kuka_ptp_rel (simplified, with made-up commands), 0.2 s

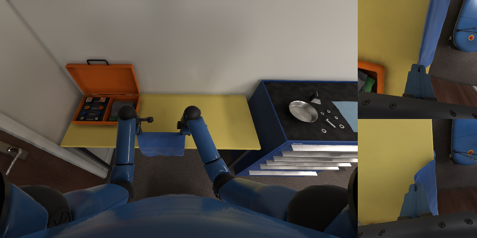R joints -22 12 95 7 -97 -68, 496 -22 124, 10 17 -98, -99 0 -10, 3. L joints 2 7 101 0 -102 88, 496 228 124, 10 0 -99, -99 0 -10, 2. Torso joints 774. Base. Head 0 57. Camera 100 0 887, 54 0 -84, 0 -100 0

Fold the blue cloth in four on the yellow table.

R: PTP_REL {A1 0.77, A2 3.60, A3 -5.91, A4 -0.29, A5 0.95, A6 -1.09}
R: GRIP(5.9)
L: PTP_REL {A1 -0.28, A2 3.52, A3 -5.60, A4 -0.26, A5 1.14, A6 0.21}
L: GRIP(0.0)
